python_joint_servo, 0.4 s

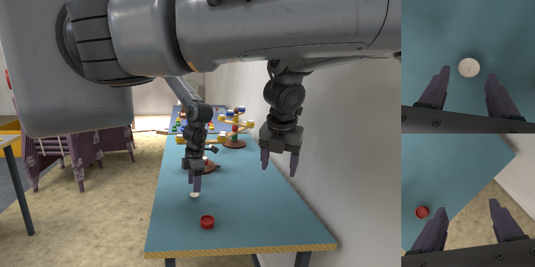R joints 97 55 -104 126 -71 -12 -46, 432 -217 1054, 23 10 -97, 42 -91 0, 62. L joints 84 19 -123 105 -57 -14 -22, 366 99 859, 0 1 -100, -26 -97 -1, 53. Torso joints 512. Base. Camera -52 -558 1336, 53 78 -33, 83 -56 1
right.servo_j([1.701, 0.960, -1.812, 2.201, -1.237, -0.206, -0.795])
right.gripper.move(0.062)
left.servo_j([1.460, 0.336, -2.152, 1.825, -1.003, -0.249, -0.379])
left.gripper.move(0.053)
torso.move(0.512)
base.move(0.000, 0.000, 0.000)

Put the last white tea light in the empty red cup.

left.servo_j([1.418, 0.329, -2.168, 1.780, -0.961, -0.273, -0.417])
